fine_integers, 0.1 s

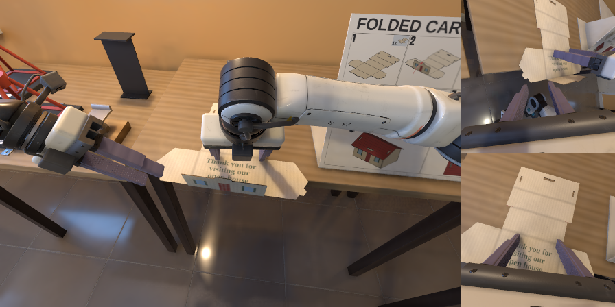R 467 -6 18, 44 1 -90, 1 -100 0, 90. L 387 175 42, 13 -65 -75, -8 -76 65, 50. Base. Head 2 49. Camera 147 3 383, 66 3 -75, 4 -100 0
46745,-559,1765,-30582,-168,-7049,8995,38732,17519,4232,24235,-429,2015,4992,0,0,0,382,8480

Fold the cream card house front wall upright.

46624,-575,1008,-30649,-161,-6832,9000,40876,18997,3136,24283,-448,2040,4992,-4,2,0,380,8476
